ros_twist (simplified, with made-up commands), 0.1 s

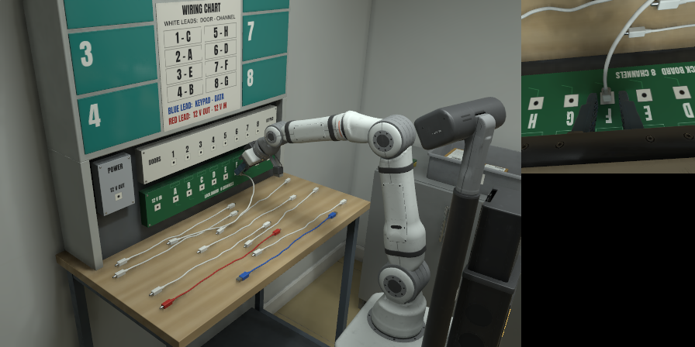R 666 -47 123, 68 -5 -74, 7 100 0, 28. Base. Camera -236 1134 774, 52 -75 -41, -81 -58 2

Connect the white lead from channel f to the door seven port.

twist: {linear: {x: -0.116, y: 0.100, z: 0.112}, angular: {x: 0.00, y: 0.01, z: 0.57}}
gripper: {position: 0.028}
cmd_vel: {linear: {x: 0.000, y: 0.000}, angular: {z: 0.00}}
